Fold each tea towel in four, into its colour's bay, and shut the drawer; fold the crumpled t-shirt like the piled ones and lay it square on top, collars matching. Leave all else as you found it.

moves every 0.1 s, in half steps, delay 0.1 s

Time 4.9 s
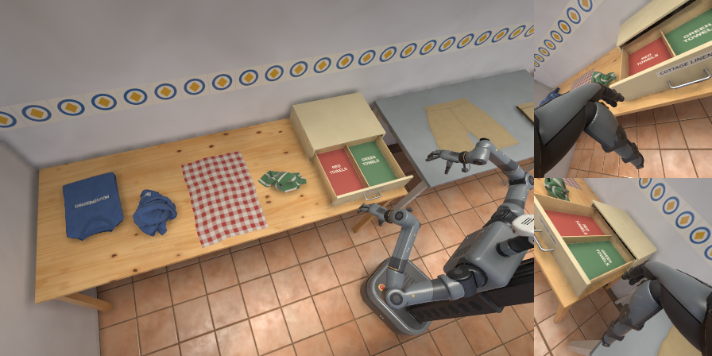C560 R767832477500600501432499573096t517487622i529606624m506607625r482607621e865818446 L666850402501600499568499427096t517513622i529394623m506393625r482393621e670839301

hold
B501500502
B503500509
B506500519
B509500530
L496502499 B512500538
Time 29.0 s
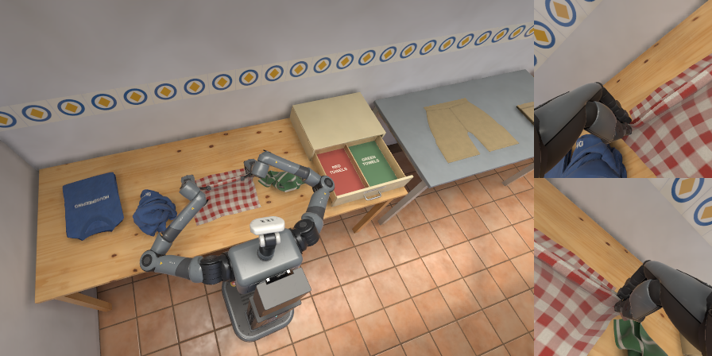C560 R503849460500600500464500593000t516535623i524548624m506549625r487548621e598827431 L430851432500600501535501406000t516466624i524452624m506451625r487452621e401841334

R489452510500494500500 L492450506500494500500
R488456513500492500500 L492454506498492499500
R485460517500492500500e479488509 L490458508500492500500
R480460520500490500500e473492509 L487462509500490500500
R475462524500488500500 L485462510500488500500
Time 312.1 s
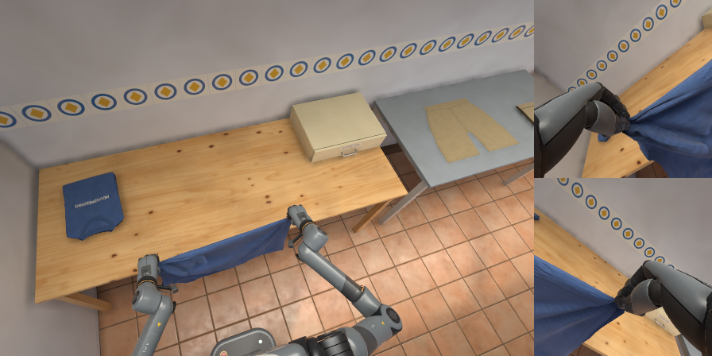C560 R550795374491596526469473591000t513544623i523545623m506554624r487547621e620766271 L415804321491596526531527409000t517457623i525442623m506448626r487451620e414781199

R499520502 L499522502498500499500
L500506500
hold
R500498500
R500500500
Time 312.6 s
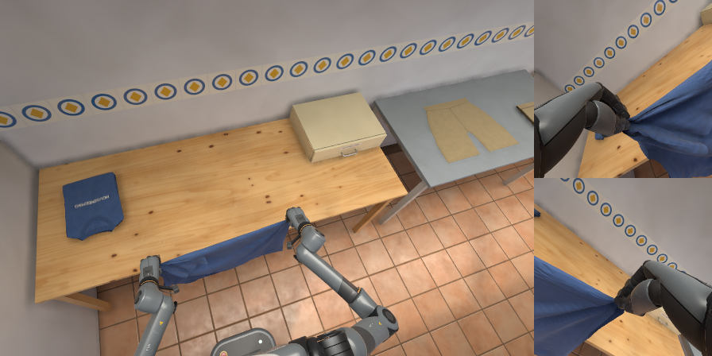C560 R549801374492596525469474591000t513544623i523545623m506554624r487547621e618768270 L415810322492597524531526408000t517457623i525442623m506448626r487451620e416782199

R500504500498500499500 L500504500
R500512500e501510502 L500512500e494508498
R500522500e502524501 L500524500e494522498
R501534498e502534501 L500532500e496534499
R502540501e501540498 L500540500e501540498
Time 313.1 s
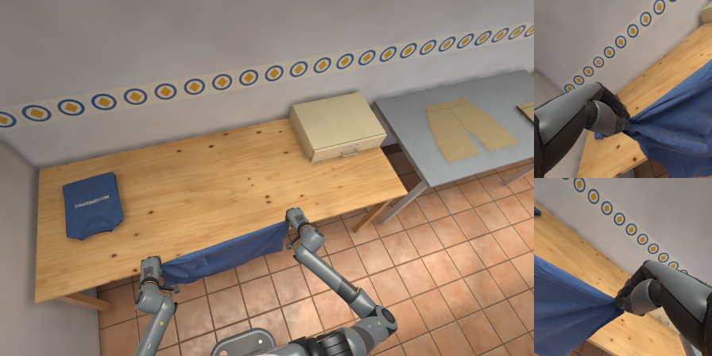C560 R549804374492597524469474591000t513544623i523545623m506554624r487547621e618771270 L415813322491597524531526409000t517457623i525442623m506448626r487451620e415784199

R502550501e499544498 L501548498e503542497
R500548500e499544498 L501550498e503542497
R501542498e501542498 L500542500e501542498
R500538500e502540501 L500538500e500542500
R500540500e500540500 L500538500e500542500
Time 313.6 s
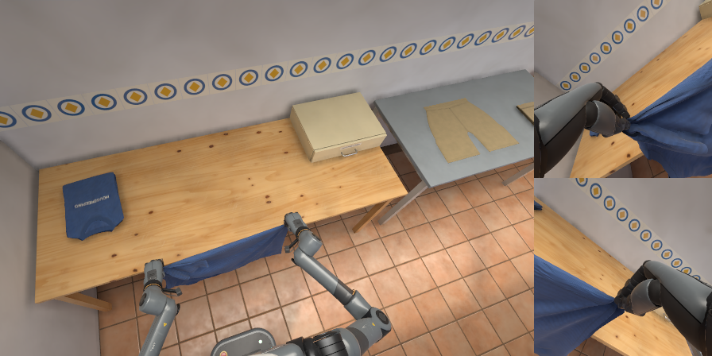C560 R549816374492597524469474591000t513544623i523545623m506554624r487547621e618782270 L415825322491597524531526409000t517457623i525442623m506448626r487451620e415795199

R500542500e500542500 L500542500e501540498
R501540498e500540500 L500540500e498540499
R501540498e500540500 L500540500e499540498
R500538500e500540500 L500538500e501540498
R500536500e500538500 L501538498e501540498
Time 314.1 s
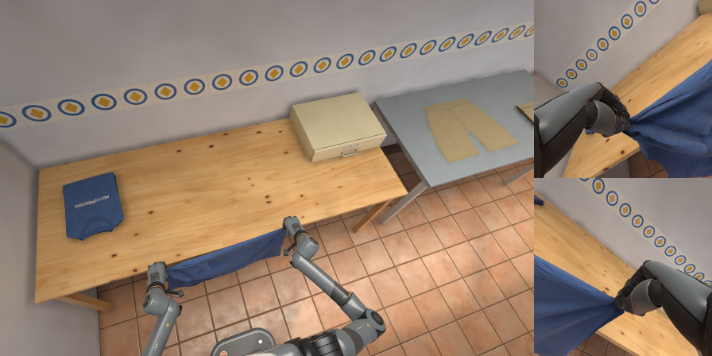C560 R549827374492597524469474591000t513544623i523545623m506554624r487547621e618793270 L415836322491597524531526409000t517457623i525442623m506448626r487451620e415806199

R500536500e502538501 L499536498e499538498
R500540500e500540500 L498538499e498540499
R500542500e500542500 L500540500e500542500
R500540500e500542500 L500542500e500542500
R500540500e500540500 L500540500e500540500
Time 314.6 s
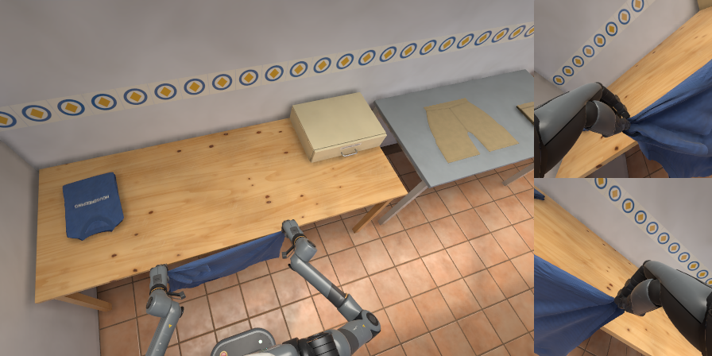C560 R549838374492597524469474591000t513544623i523545623m506554624r487547621e618804270 L415847322491597524531526409000t517457623i525442623m506448626r487451620e415817199

R500538500e500538500 L500538500e500538500
R501536498e502538501 L501536498e500538500
R501538498e502540499 L501538498e499540498
R500538500e502540501 L500540500e498542499
R500538500e500540500 L500540500e500542500
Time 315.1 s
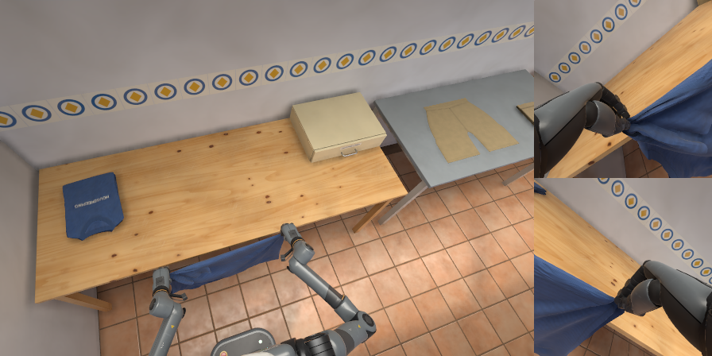C560 R549849374492597524469474591000t513544623i523545623m506554624r487547621e618815270 L415858322491597524531526409000t517457623i525442623m506448626r487451620e415828199

R500534500e502538501 L500534500e498540499
R500528500e504534501 L500526500e496536501
R500516500e502522501 L498516499e496524501
Re502508501 Le498508499
hold
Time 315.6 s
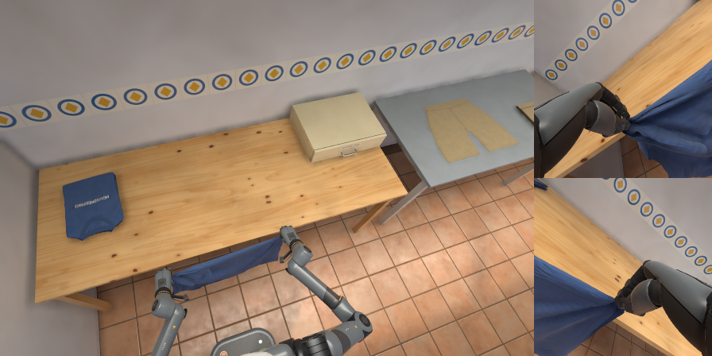C560 R549857374492597524469474591000t513544623i523545623m506554624r487547621e618824270 L415866322492597524531526408000t517457623i525442623m506448626r487451620e415837199

L501500498
hold
hold
L500500500
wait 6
B503500500
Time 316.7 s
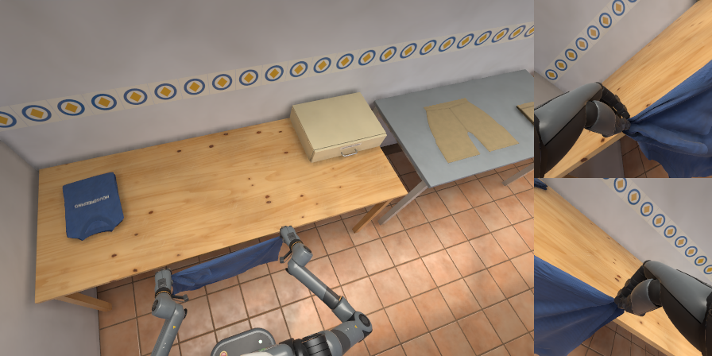C560 R549857374492597524469474591000t513544623i523545623m506554624r487547621e618824271 L415866322492597524531526409000t517457623i525442623m506448626r487451620e415837199

B510500500
B519500500
B529500499
B538500499
B545500499
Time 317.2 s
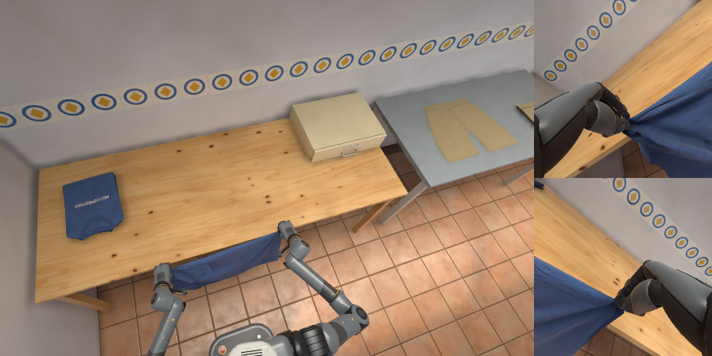C560 R546857383492597525469474591000t513544623i523545623m506554624r487547621e616824278 L412865330491597525531526409000t517457623i525442623m506448626r487451620e412837206

B552500499
B558500499
B563500499
B566500499
B569500499
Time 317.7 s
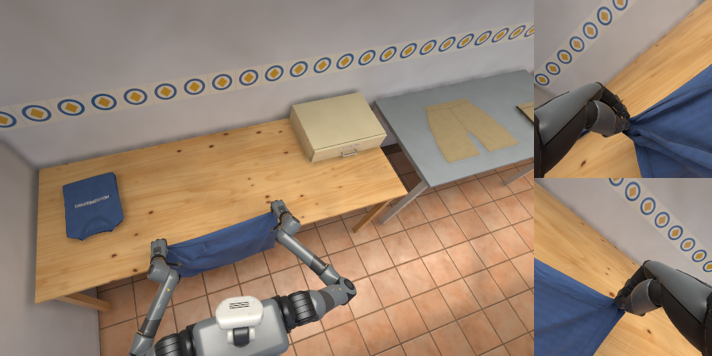C560 R537857412492597524469474591000t513544623i523545623m506554624r487547621e607824305 L403866359492597524531526408000t517457623i525442623m506448626r487451620e403837234

B570500499
B570500499
B568500499
B566500499
B562500500
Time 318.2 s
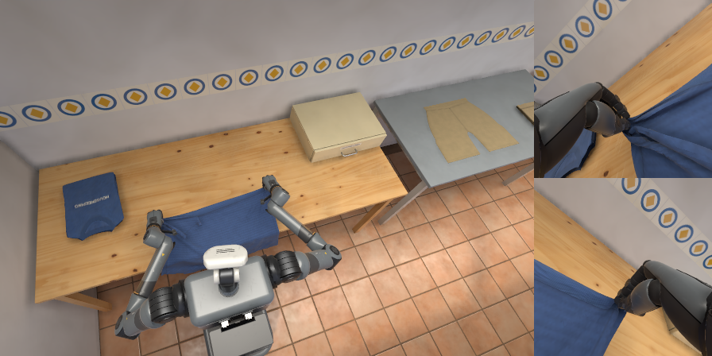C560 R526857447492597524469475592000t513544623i523545623m506554624r487547621e596824340 L392866396492597524531526408000t517457623i525442623m506448626r487451620e391837270

B557500500
B551500500
B544500499
B535500499
B527500500
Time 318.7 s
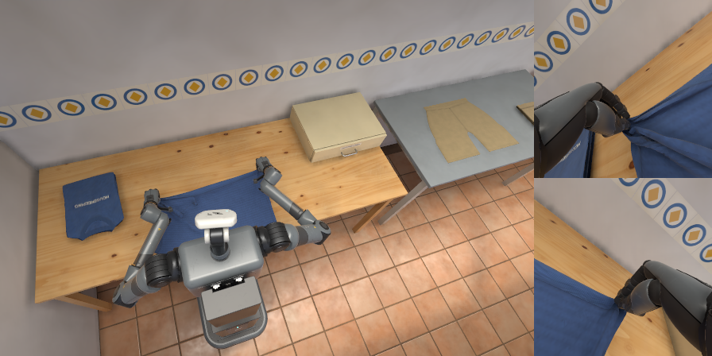C560 R517857474492597524469475592000t513544623i523545623m506554624r487547621e586824368 L383866422492597524530525408000t517457623i525442623m506448626r487451620e382837298

B518500500
B509500500
hold
hold
hold
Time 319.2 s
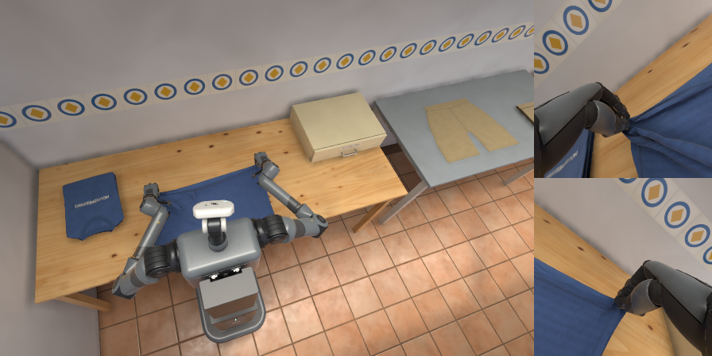C560 R515857480492597524469475592000t513544623i523545623m506554624r487547621e584824376 L381866429492597524530526408000t517457623i525442623m506448626r487451620e379837306

hold
hold
hold
hold
hold
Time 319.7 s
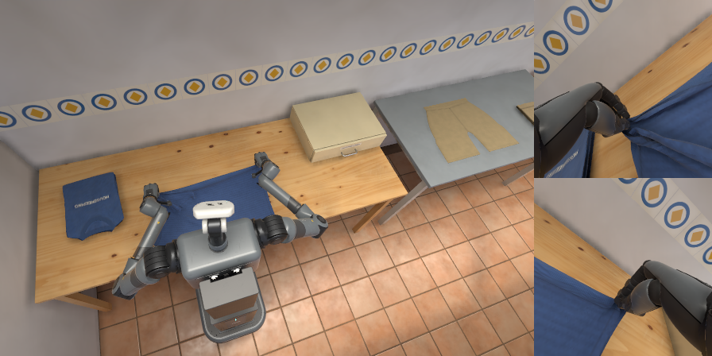C560 R515857480492597524469475592000t513544623i523545623m506554624r487547621e584824376 L381866428492597524530526408000t517457623i525442623m506448626r487451620e380837306

hold
hold
hold
hold
hold
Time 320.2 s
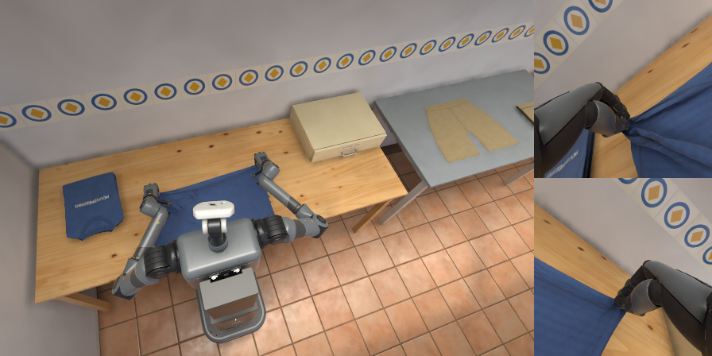C560 R515857480492597524469474592000t513544623i523545623m506554624r487547621e584824376 L381866428492597524530526408000t517457623i525442623m506448626r487451620e380837306

hold
hold
hold
hold
hold
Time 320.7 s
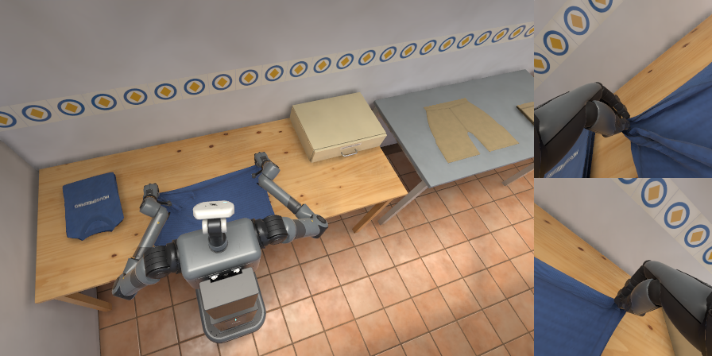C560 R515857480492597524469474592000t513544623i523545623m506554624r487547621e584824376 L381866428492597524530526408000t517457623i525442623m506448626r487451620e380837306

hold
hold
hold
hold
hold
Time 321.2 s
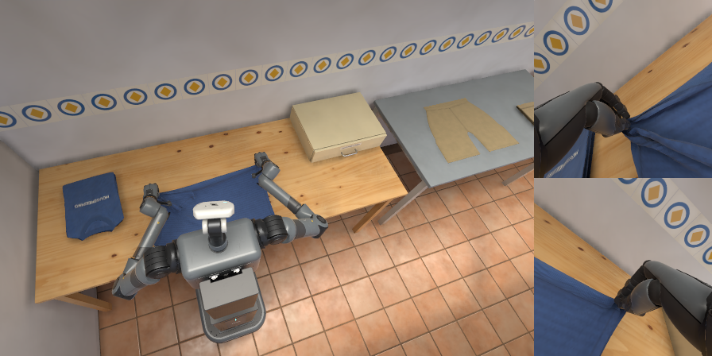C560 R515857480492597524469474592000t513544623i523545623m506554624r487547621e584824376 L381866428492597524530526408000t517457623i525442623m506448626r487451620e380837306

hold
hold
hold
hold
hold
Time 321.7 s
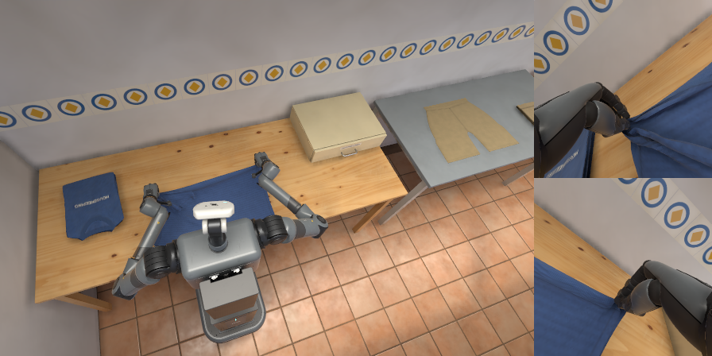C560 R515857480492597524469474592000t513544623i523545623m506554624r487547621e584824376 L381866428492597524530526408000t517457623i525442623m506448626r487451620e380837306

R497500510 L498500508
R492502521 L493500517
R487504532502500501500 L490502528502500501500
R488506538 L488502536
R487506542504500501500 L488502538502500501500
R485506541 L486502538504500501500
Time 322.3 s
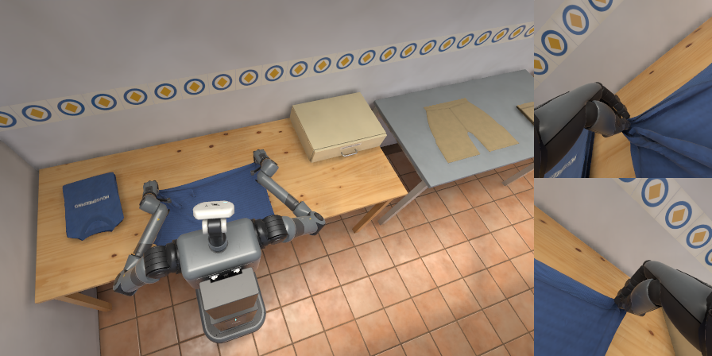C560 R513858486492597525470474592000t513544623i523545623m506554624r487547621e581826380 L379866434491596525530526408000t517457623i525442623m506448626r487451620e379838311

R485506540504500501500 L486502536
R487506540 L488502536
R487508540502500501500 L488504536502500501500
R487508542502500501500 L486504536504500501500
R487508540504500501500 L486504536504500501500
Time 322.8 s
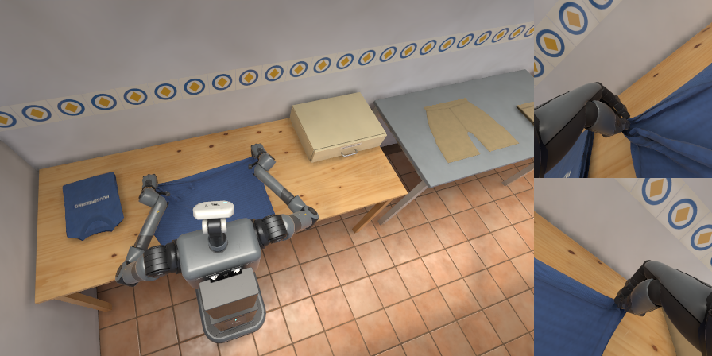C560 R510860497491596527470471591000t513544623i523545623m506554624r487547621e574828388 L376867444491596527530528409000t517457623i525442623m506448626r487451620e379839320

R487508540 L488504536
R485508540 L488504536502500501500
R485508540502500501500 L488504536504500501500
R485508540504500501500 L488504536
R487508540 L486504536
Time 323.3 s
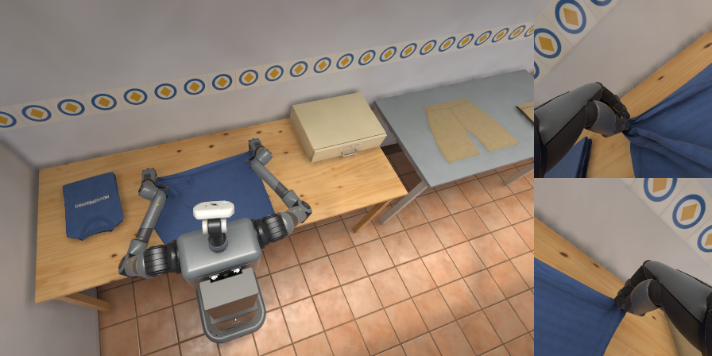C560 R506862508490595529470470590000t513544623i523545623m506554624r487547621e566828396 L373869454491595529530531410000t517457623i525442623m506448626r487451620e380839329

R487510540 L486504536
R487510540502500501500 L488506538502500501500
R485510540 L488506538
R487512540502500501500 L486506536501500502500
R487512540 L489506534e502490532
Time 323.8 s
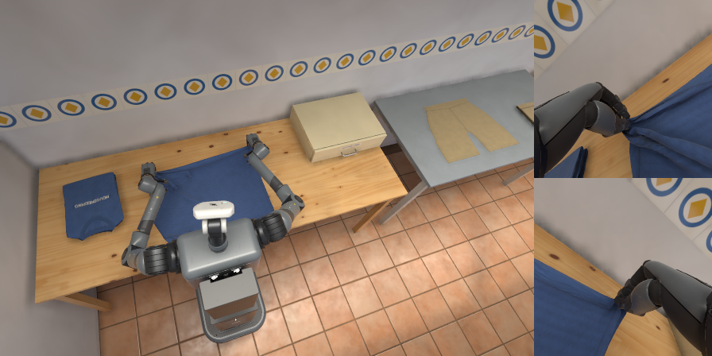C560 R503865519490595530470468590000t513544623i523545623m506554624r487547621e557828403 L369870464490595530530532410000t517457623i525442623m506448626r487451620e381838338

R487510540502500501500 L489508534502500501500e504490532
R486512538 L486508536504500501500e505492535
R488512538 L486508536
R489510532502500501500 L490506530
R491506525 L494504521
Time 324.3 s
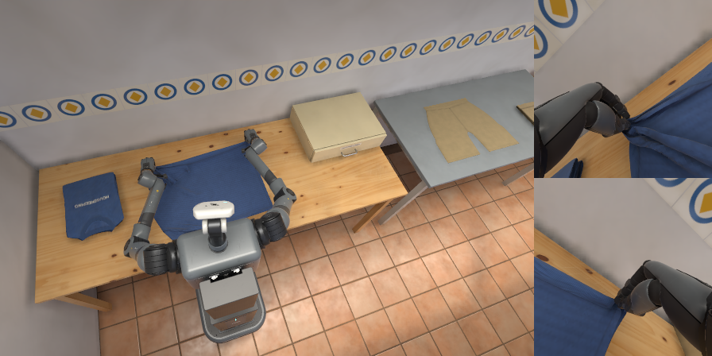C560 R499868530489594531470467590000t513544623i523545623m506554624r487547621e547825411 L366873474489594532529533410000t517457623i524442623m506448626r487451620e382835348

R495504511 L497502510
R499498502502502501500
hold
hold
hold
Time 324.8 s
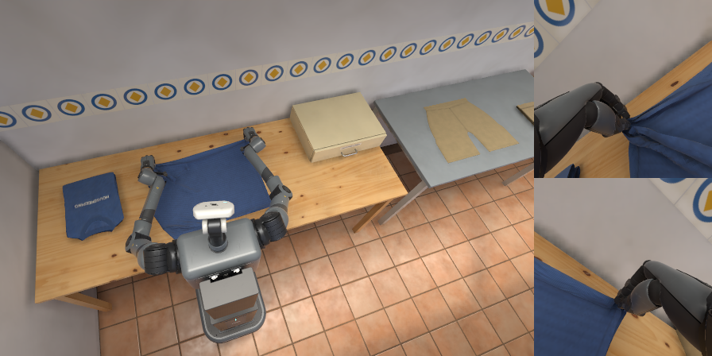C560 R498869533489594532471466589000t513544623i523545623m506554624r487547621e543824413 L365873477489594532529534411000t517457623i525442623m506448626r487451620e383834351

hold
R502500501
L500500500
R502500501
hold
hold
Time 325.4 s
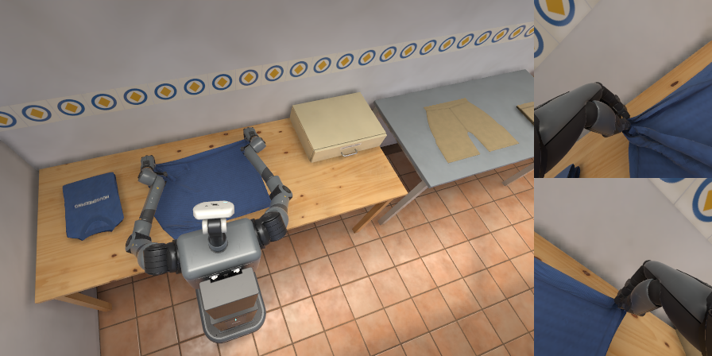C560 R498869533489594532471466589000t513544623i523545623m506554624r487547621e543824413 L365873477489594532529534411000t517457623i525442623m506448626r487451620e383834351

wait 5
R502492492 L501496496
R507484483499500498500 L502492492
R509478473 L504486485498498499500
R510474470498498499500 L508484479
R511476466496498499500 L506488479498500499500
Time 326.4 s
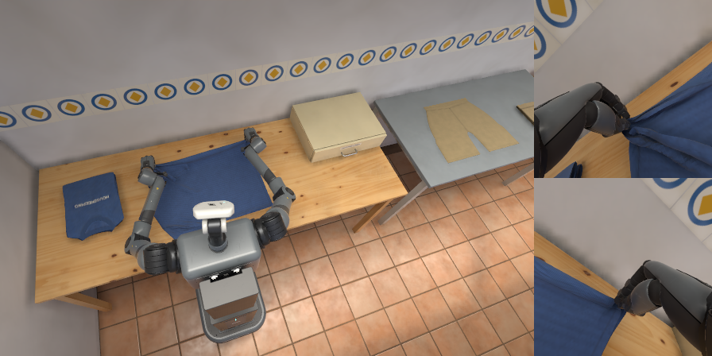C560 R499866529490594531470467590000t513544623i523545623m506554624r487547621e547825411 L366871475489594531530533411000t517457623i524442623m506448626r487451620e383835349

R514478464e541498484 L506490479497500497500
R512484464496500499500 L506492477495500497500
R512488462494500498500 L507494475494500498500
R513490460492500498500 L507494475494500498500
R513492460493500496500 L509496475494500498500
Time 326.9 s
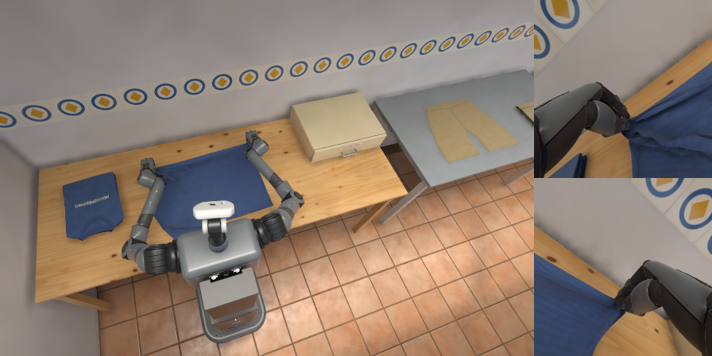C560 R502861519491596528470471591000t513544623i523545623m506554624r487547621e558825406 L368869469491596528531529409000t517457623i524442623m506448626r487451620e380835344

R513492460495500497500 L509498473494500498500
R513494460494500498500 L507498473494500498500
R513500460494500498500 L507500475494500498500
R512504462494500498500 L509502475494500498500
R512512462494500498500 L509508475494500498500
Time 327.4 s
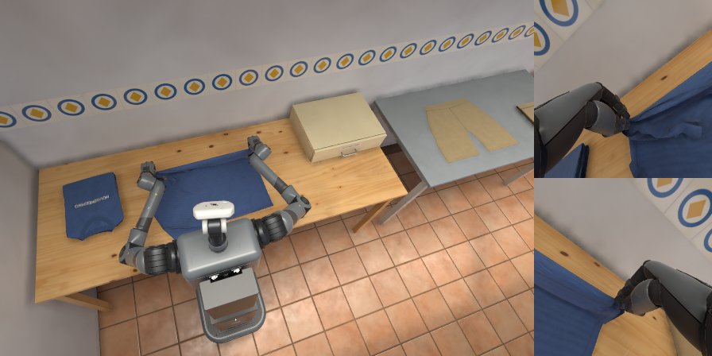C560 R506860508493597523469476592000t513544623i523545623m506554624r487547621e565825400 L370869462492597523531524408000t517457623i525442623m506448626r487451620e379836339

R514516462494500498500 L507514475494500498500
R512522462494500498500 L506516477495500497500
R511524466494500498500 L506516477495500497500
R511526468494500498500 L505516481494500498500
R510526472 L507518483
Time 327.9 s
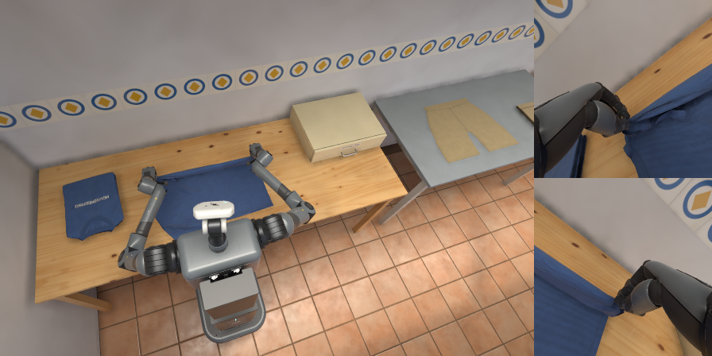C560 R509866498494598518469481593000t513544623i523545623m506554624r487547621e571827393 L372872455494598518532519407000t517457623i525442623m506448626r487451620e378837334

R509528473496500499500 L507520483496500499500
R507528473 L507520483
R507532475498500499500 L504520485498500499500
R508536477496500499500 L504522486498500499500e497500489
R508538479e506504485 L503522488498500499500
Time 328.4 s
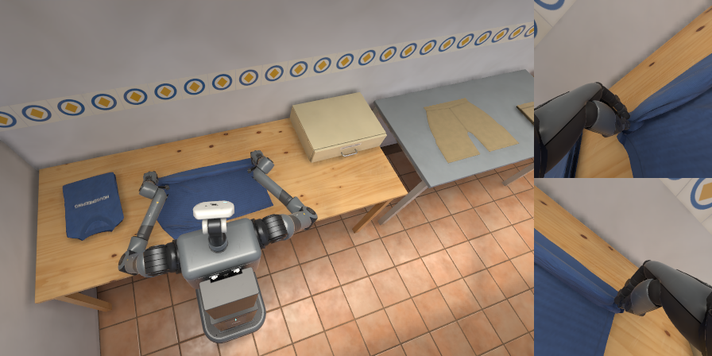C560 R511874491495599515469484594000t513544623i523545623m506554624r487547621e573829387 L374878450495599515532516407000t517457623i525442623m506448626r487451620e379838331

R505540481 L503522490496500499500
R504534485499500498500 L503520490
R503526488 L502516494
R502514494 L501510496
hold
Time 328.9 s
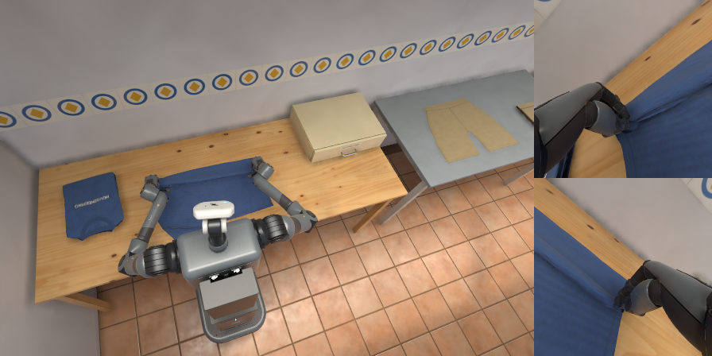C560 R512882487496599514469486594000t513544623i523545623m506554624r487547621e574831384 L374883448495599514532514406000t517457623i525442623m506448626r487451620e379838329

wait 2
Rt508530484i499486492m500491495r500502500 Lt505469483i499515494m500512493r500498501
Rt505512493i500500498m500500498r499509501 Lt502486493i500505498m500501497r499491501
Rt504490500i502517502m500511500r498520502 Lt500510500i501493501m500488500r499486501
Rt502479501i502522501m500513500r498521500 Lt500520500i501488501m500484499r499484500
Rt503476502m500514501r499515500 Lt499523501i501487501m500483499r499490499
